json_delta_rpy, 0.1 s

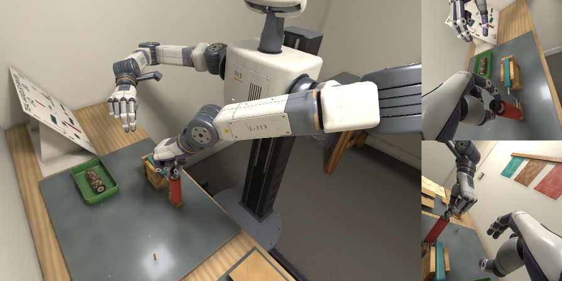R 501 -120 230, 29 50 -82, 41 71 57, 46, tips 15 16 125, 24 77 126, 7 77 126, -10 40 66, -22 39 59. L 471 63 174, 0 0 -100, -42 91 0, 2, tips 2 -35 125, 28 -59 125, 7 -45 69, -10 -42 62, -21 -40 56. Base. Camera 705 472 647, -52 -59 -62, -77 64 4

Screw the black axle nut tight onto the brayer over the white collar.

{"left": {"grip": 0.08, "thumb": {"thumb_x": 3.8, "thumb_y": 3.0, "thumb_z": 0.0}, "index": {"index_x": -3.3, "index_y": -2.9, "index_z": -0.2}}}
